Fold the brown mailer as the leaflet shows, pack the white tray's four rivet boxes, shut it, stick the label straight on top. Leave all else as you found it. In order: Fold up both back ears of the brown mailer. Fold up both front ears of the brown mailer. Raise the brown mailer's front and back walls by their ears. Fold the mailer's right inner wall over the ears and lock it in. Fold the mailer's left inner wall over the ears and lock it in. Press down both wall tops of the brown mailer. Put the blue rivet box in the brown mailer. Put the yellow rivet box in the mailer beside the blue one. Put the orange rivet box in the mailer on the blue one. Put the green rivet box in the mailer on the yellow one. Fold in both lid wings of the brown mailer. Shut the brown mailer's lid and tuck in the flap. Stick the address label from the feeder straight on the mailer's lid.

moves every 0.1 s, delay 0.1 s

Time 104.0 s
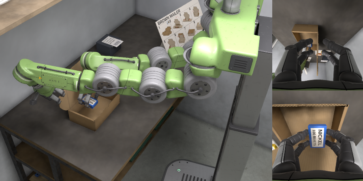C542 R448774541486599508453500412043t519470646i518530646m482529646r482469646e532723553 L415748519523588541412500548026t519521646i518479647m482479647r482521647e479695484

hold
hold
hold
R501507501498500496500
R500516502496500492500
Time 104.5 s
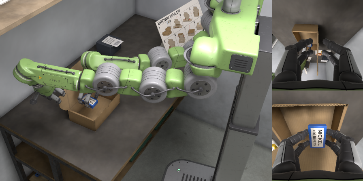C542 R448774541487599507453500412043t519470646i518530646m482529646r482469646e532723553 L416748519523588541412500548026t519521646i518479647m482479647r482521647e479695484

R500526502495500491500
R500532502495501492500
R501533501497500495500
R502529501
R503523501
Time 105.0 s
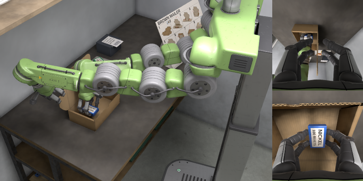C542 R447791541501600500453500412043t519470646i518530646m482529646r482469646e524721555 L415748519523588541412500548026t519521646i518479647m482479647r482521647e479695484

R502515501
R502507501
hold
hold
hold
hold
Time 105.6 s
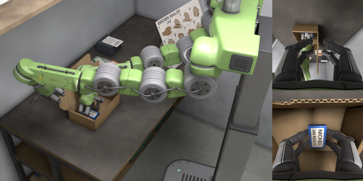C542 R448797542500600500453500412043t519470646i518530646m482529646r482469646e524723555 L415748519523588541412500548026t519521646i518479647m482479647r482521647e479695484

hold
R503498501
hold
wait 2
R502499500t500503500i500496499m500497500r500503500
Rt500499500i500499500m500499500r500501500
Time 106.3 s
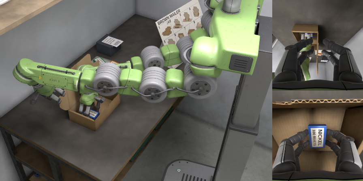C542 R448797542500600500453500412043t519470646i518530646m482529646r482469646e524724555 L415748519523588541412500548026t519521646i518479647m482479647r482521647e479695484

Ri500501500m500501500r500499500
R502499501t500499500i500502500m500502500r500498500
Rt500498500i500503500m500503500r500498500
Rt500497500i500503500m500503500r500497500
Rt500496500i500505500m500505500r500496500
Rr500497500
Rt500498500
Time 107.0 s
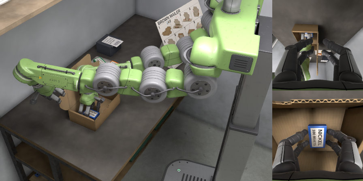C542 R448797542500600500453500412054t519465647i518535647m482535646r482464646e524723555 L416748519523588541412500548026t519521646i518479647m482479647r482521647e479695484

hold
Rt500499500
hold
R502490501
R502474501
R504460505
R509453512
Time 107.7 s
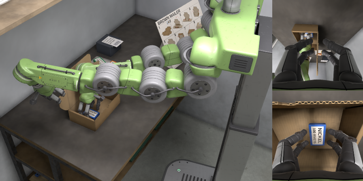C542 R448792542500600500453500412057t519463647i518536646m482536646r482464646e525722555 L415748519523588541412500548026t519521646i518479647m482479647r482521647e479695484

R516459526500501499500
R525476542e519505521
R530490554500502499500e525516525
R531497558500504501500
R531501559501506505500
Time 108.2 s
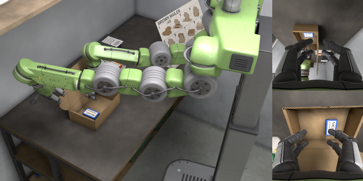C542 R459775561499600500450499413057t519463647i518537646m482536646r482464646e538725566 L416748519523588541412500548026t519521646i518479647m482479647r482521647e479694484

R530503559502507510500
R528505560503507513500
R524507561503507514500
R516508561504507512500
R506509562504508508500
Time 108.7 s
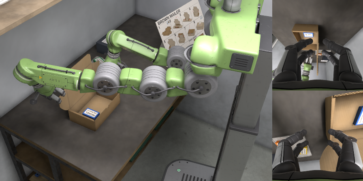C542 R471777590480598504442491419057t519463647i518537646m482536646r482464646e557737574 L416748519523588541412500548026t519521646i518479647m482479647r482521647e479694484

R491510559502508501500
R474510554499507495500
R466507544497506491500
R467502530497504490500
R470499520497503491500
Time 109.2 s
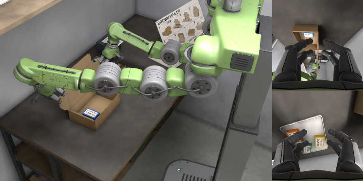C542 R464782620482598507432492427057t519463647i518537646m482536646r482464646e546733586 L416748519522588541412500548026t519521646i518479647m482479647r482521647e479694484

R473499515497502492500
R477503512
R483505508500501499500
hold
R499499499
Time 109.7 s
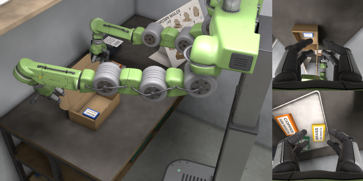C542 R450785629494600503429498430057t519463647i518537646m482536646r482464646e525715597 L415748519522588541412500548026t519521646i518479647m482479647r482521647e479694484

hold
hold
hold
R501499499
R501499498
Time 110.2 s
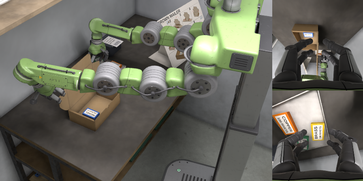C542 R450785629493600503429497430057t519463647i518537646m482536646r482464646e525715596 L416748519523588541412500548026t519521646i518479647m482479647r482521647e479694484

hold
R502499498
hold
hold
R502508500
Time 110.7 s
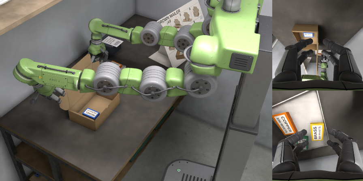C542 R449785628493600503429497430057t519463647i518537646m482536646r482464646e525715596 L416748519523588541412500548026t519521646i518479647m482479647r482521647e479694484

R502517500500499500500
R502521500
R501520500
R502516499
R503511499
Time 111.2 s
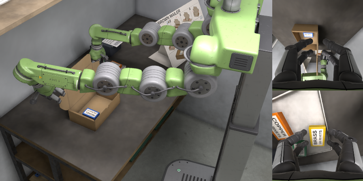C542 R449795628494600503429498429057t519463647i518537646m482536646r482464646e523717597 L415748519523588541412500548026t519521646i518479647m482479647r482521647e479694484

R503506499
hold
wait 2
Rt500503500m500498500r500502500
Rt500505500m500495500r500505500
Rt500505500
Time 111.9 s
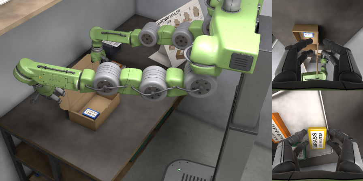C542 R449797628494600503429497429057t519464647i518537646m482536646r482464646e523717597 L416748519523588541412500548026t519521646i518479647m482479647r482521647e479694484

Rt500505500m500496500r500505500
Rt500505500m500496500r500504500
Rt500501500i500498500m500499500r500501500
Rt500503499i500493499m500494499r500505499
Rt500504499i500490499m500491499r500508499
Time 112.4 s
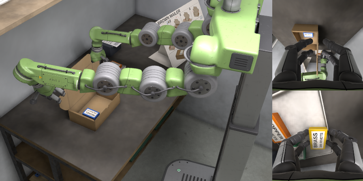C542 R449797628494600503429497429050t519470647i518537646m482531646r482469646e523717597 L416748519523588541412500548026t519521646i518479647m482479647r482521647e479694484

Ri500491499
Rt500504499i500493500
hold
Ri500495499
hold
R503497500m500492498
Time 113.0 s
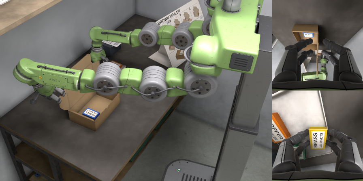C542 R449797628493600503429497429046t519471646i518534646m482530647r482470646e523717597 L416748519523588541412500548026t519521646i518479647m482479647r482521647e479694484

R503487499
R505477498i500496500
R512470492501500501500
R521469485501499502500r500507498
R528473479501498503500e531525483
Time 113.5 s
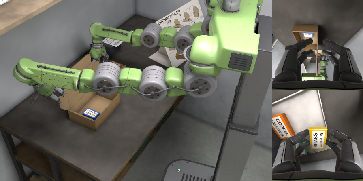C542 R452788626493600504429497429044t519472646i518532646m482530647r482470646e531721593 L415748520523588541412500548026t519521646i518479647m482479647r482521647e479694484

R533479474502497505500e537532480
R537484470503495506500 Le498504500
R536484461503494507500
R533485450503493508500
R520486443502492506500
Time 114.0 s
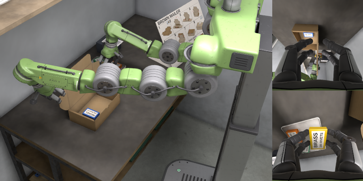C542 R468778612482598507435494424044t519472646i518532646m482530647r482471646e550735582 L416748519523588541412500548026t519521646i518479647m482479647r482521647e479696484

R504490437501491502500
R488493436500491498500
R479496437499491495500
R476498441499493494500
R477499446500494494500
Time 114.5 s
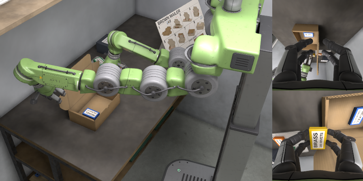C542 R467773579479597507448494415044t519472646i518532646m482530647r482471646e554735570 L416748519523588541412500548026t519521646i518479647m482479647r482521647e479696484

R481500456500496496500
R486500467499498498500
R493500481
R498499493
hold
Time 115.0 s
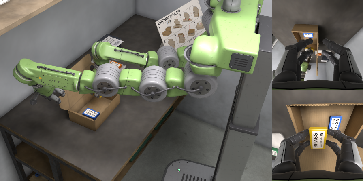C542 R457774558486599506453498412044t519472646i518532646m482530647r482471646e542728562 L415748519523588541412500548026t519521646i518479647m482479647r482521647e479696484

hold
Rm500491498
hold
hold
R501499502
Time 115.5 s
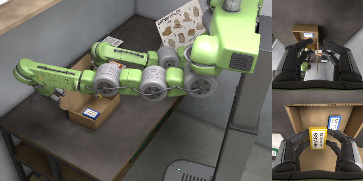C542 R457774558485599505453498412044t519472646i518532646m482530647r482471646e542728562 L416748519523588541412500548026t519521646i518479647m482479647r482521647e479696484

hold
hold
hold
R503510499499500497500
R505522498497500494500
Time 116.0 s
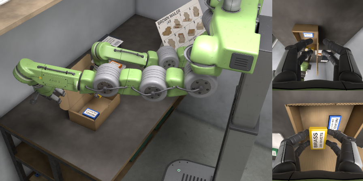C542 R457776558487599505453498412044t519472646i518532646m482530647r482471646e542728562 L416748519523588541412500548026t519521646i518479647m482479647r482521647e479696484

R505530499497500495500
R503532500498500497500
R503531501
R502526501499500500500
R502520500
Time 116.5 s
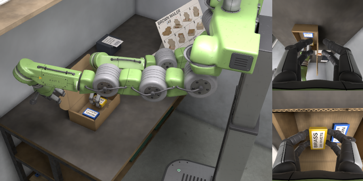C542 R459791558493600501453498412044t519472646i518532646m482530647r482471646e540732563 L415748519523588541412500548026t519521646i518479647m482479647r482521647e479696484

R501514500
R501507500i500498500
hold
hold
Rt500502500m500493498r500505499
Rt500501500i500499500m500498500r500502500
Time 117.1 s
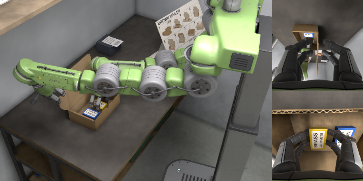C542 R459797557493600501453497412045t519472646i518533646m482530647r482471646e541734563 L416748519523588541412500548026t519521646i518479647m482479647r482521647e479696484

Rt500499500i500501500m500501500r500499500
Rt500499500m500501500r500499500
Rt500498500i500502500m500502500r500498500
Rt500497500i500503500m500502500r500498500
Rt500494500i500505500m500505500r500495500
Ri500503500m500504500
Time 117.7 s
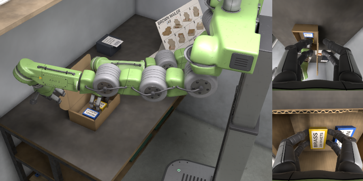C542 R459797557493600501453497412049t519469646i518534646m482533647r482468646e541734563 L416748519523588541412500548026t519521646i518479647m482479647r482521647e479696484

Rt500496500i500501500
Rr500498500
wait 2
R502497501
R502483501
R502467501
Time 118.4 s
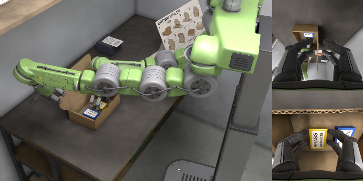C542 R459796557493600501453497412057t519464646i518537646m482536647r482464646e541734563 L416748519523588541412500548026t519521646i518479647m482479647r482521647e479696484

R503454506
R507451514
R514466533e505493513
R520485551500501500500
R523498560500502501500
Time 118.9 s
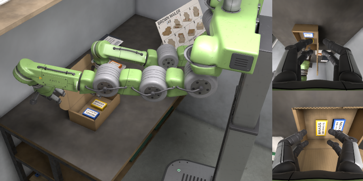C542 R461776564492600501453497412057t519464646i518537646m482536647r482464646e543728566 L416748519523588541412500548026t519521646i518479647m482479647r482521647e479696484

R523502562501503502500
R521505561501503502500
R518505561501503501500
R513505562501504499500
R509505563501504497500
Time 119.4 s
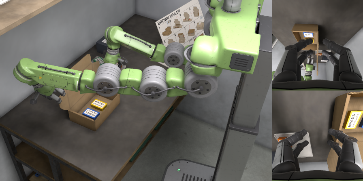C542 R472777597489599502449496414057t519464646i518537646m482536647r482464646e552733577 L416748519523588541412500548026t519521646i518479647m482479647r482521647e479696484

R504505563500504496500
R500505563500504495500
R499506559499503494500
R498506552499502495500
R498508540
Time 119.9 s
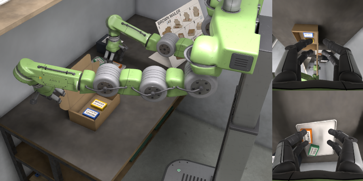C542 R474781630497600500443499418057t519464646i518537646m482536647r482464646e544727594 L416748519522588541412500548026t519521646i518479647m482479647r482521647e479696484

R499509527501501499500
R501506513
hold
hold
hold
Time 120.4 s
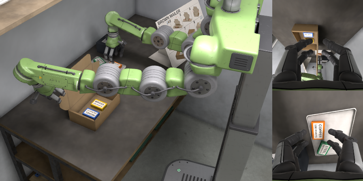C542 R474784643500600500442500419057t519464646i518537646m482536647r482464646e539724602 L416748519522588541412500548026t519521646i518479647m482479647r482521647e479696484

hold
hold
R500500499
R500500498
hold
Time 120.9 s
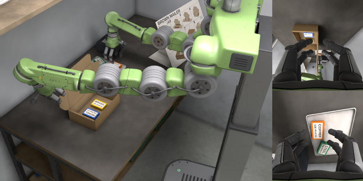C542 R473784643500600500442500419057t519464646i518537646m482536647r482464646e539724601 L416748519523588541412500548026t519521646i518479647m482479647r482521647e479696484

hold
hold
R502509500
R502518500
R502521499
R501519499
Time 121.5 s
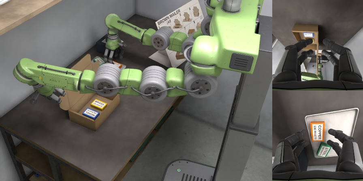C542 R474788643500600500442500419057t519464646i518537646m482536647r482464646e539726601 L416748519523588541412500548026t519521646i518479647m482479647r482521647e479696484

R501517499
R501512500
R501506499
R502501499
hold
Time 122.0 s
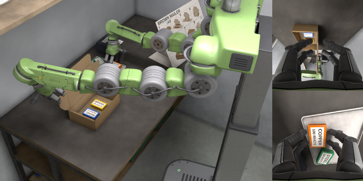C542 R473796643500600500442500419057t519464646i518537646m482536647r482464646e539728601 L416748519523588541412500548026t519521646i518479647m482479647r482521647e479696484

hold
Rt500502500i500498500m500497500r500503500
Rt500505500i500495500m500495500r500505500
hold
Rt500499500i500495500m500495500r500505500
Rt500498500i500495500m500495500r500505500
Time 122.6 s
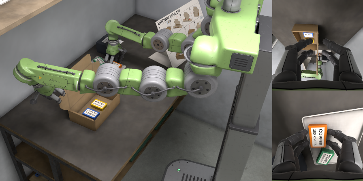C542 R474796643500600501442501419050t519466646i518533646m482532647r482467646e539728601 L416748519523588541412500548026t519521646i518479647m482479647r482521647e479696484

hold
Rt500503500i500498500r500503500
Rt500507499i500494499m500493498r500508498
Rt500507499i500493499m500492498r500509498
Rt500507499i500492498m500492498r500510498
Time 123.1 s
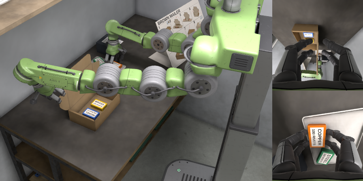C542 R474796643500600501441501419047t519467646i518530646m482529647r482468646e539728601 L416748519523588541412500548026t519521646i518479647m482479647r482521647e479696484

Rm500492498
hold
Rt500505499i500494499
R501498499
R501489499e498498501
R501477497e499496500
R502468484
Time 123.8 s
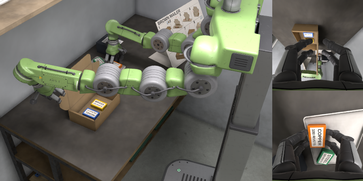C542 R474795643500600500442501419044t519469646i518528646m482528646r482469646e539728601 L416748519523588541412500548026t519521646i518479647m482479647r482521647e479696484

R504466469500500501500
R505471453501499502500
R504478442502498504500
R503483437502498505500
R501486437501498505500
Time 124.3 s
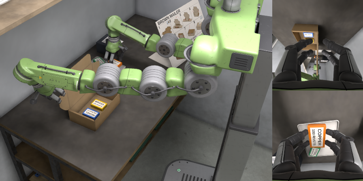C542 R474780624496600503443500418044t519469646i518529646m482528646r482469646e546730590 L416748519523588541412500548026t519521646i518479647m482479647r482521647e479696484

R497488437501497505500
R493490437501497505500
R489492437501497504500
R485494438500497503500e493501478 Le500498500
R480495440500497502500
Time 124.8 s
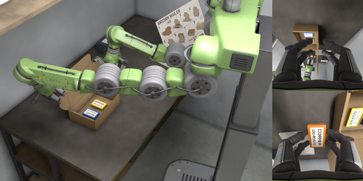C542 R471774591486599506447498415044t519469646i518529646m482528646r482469646e553733574 L416748519523588541412500548026t519521646i518479647m482479647r482521647e479696484

R477496441500497501500
R475497442501497500500
R474499443501497499500
R475499447
R477499453500498500500
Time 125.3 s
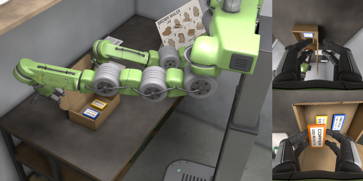C542 R456773556486599507452500412044t519469646i518529646m482528646r482469646e539726559 L416748519522588541412500548026t519521646i518479647m482479647r482521647e479695484

R483500464
R488501474
R494500486
hold
hold
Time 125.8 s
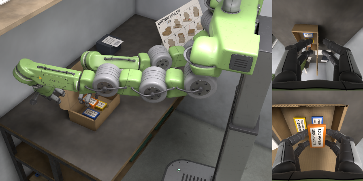C542 R448774541486599507453500412044t519469646i518529646m482528646r482469646e532721553 L415748519523588541412500548026t519521646i518479647m482479647r482521647e479695484

hold
hold
hold
R502499502
hold
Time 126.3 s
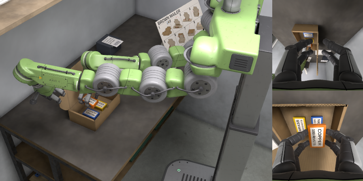C542 R448774541486599507453500412044t519469646i518529646m482528646r482469646e532721553 L415748519523588541412500548026t519521646i518479647m482479647r482521647e479695484

hold
hold
R500508502498500495500
R499519502496500491500
R499528502495500490500
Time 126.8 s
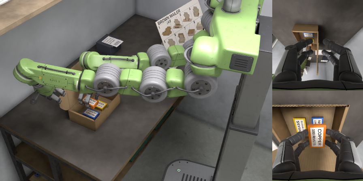C542 R448777542491599505453500412044t519469646i518529646m482528646r482469646e531721554 L416748519522588541412500548026t519521646i518479647m482479647r482521647e479695484

R500533502496500493500
R501529501497500496500
R502520501
R502509501
hold
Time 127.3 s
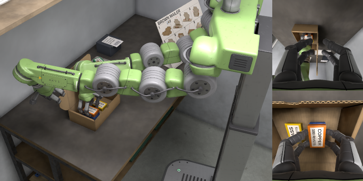C542 R447791542501600500453500412044t519469646i518529646m482528646r482469646e523719555 L415748519523588541412500548026t519521646i518479647m482479647r482521647e479695484

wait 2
Rt500503499m500494499r500507499
Rt500501500i500498500m500498500r500502500
Rt500499500i500501500m500501500r500499500
Rt500499500i500501500m500501500r500499500
Rt500498500i500502500m500502500r500498500
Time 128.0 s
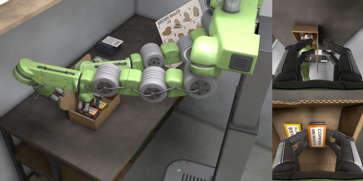C542 R447792542500600500453500412046t519468646i518530646m482529647r482467646e524720555 L415748519523588541412500548026t519521646i518479647m482479647r482521647e479695484

Rt500498500i500502500m500502500r500498500
Rt500496500i500504500m500504500r500496500
Rt500498500i500505500m500506500r500497500
Rt500498500i500505500
hold
hold
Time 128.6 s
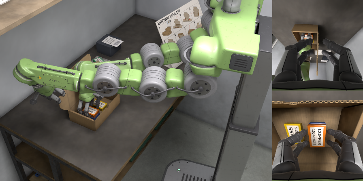C542 R447791542500600500453500412056t519463646i518536646m482536647r482464646e524720555 L415748519523588541412500548026t519521646i518479647m482479647r482521647e479695484

hold
R502497501
R502483501
R504468503
R511461514e509496508
R519465529500501500500
